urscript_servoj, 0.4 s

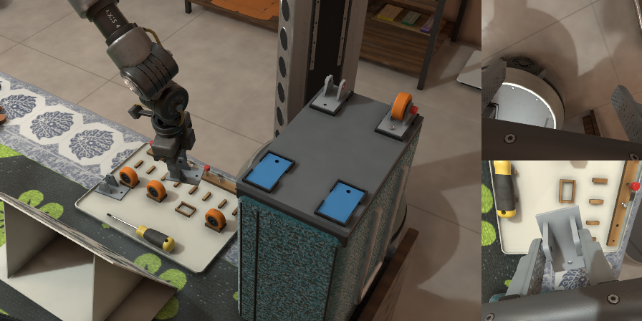R joints 71 78 -117 114 -51 -14 61, 267 -481 677, -10 8 -99, -85 52 12, 35. L joints 58 96 -125 122 -26 -26 11, 130 525 674, 0 0 -100, 100 4 0, 110. Torso joints 674. Base. Camera 1199 -598 1560, -70 20 -68, 27 96 0
servoj([1.2402, 1.3651, -2.0427, 1.9882, -0.8876, -0.2389, 1.0661]) # right
rq_move(173) # right
servoj([1.0088, 1.6807, -2.1864, 2.1380, -0.4474, -0.4564, 0.1861]) # left
rq_move(0) # left
set_torso([0.674])
set_base([0.000, 0.000, 0.0000])

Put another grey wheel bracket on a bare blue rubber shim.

servoj([1.4668, 1.4061, -1.8809, 2.1597, -1.2625, -0.0434, 1.0065]) # right
rq_move(196) # right
set_base([0.000, 0.000, -0.0002])
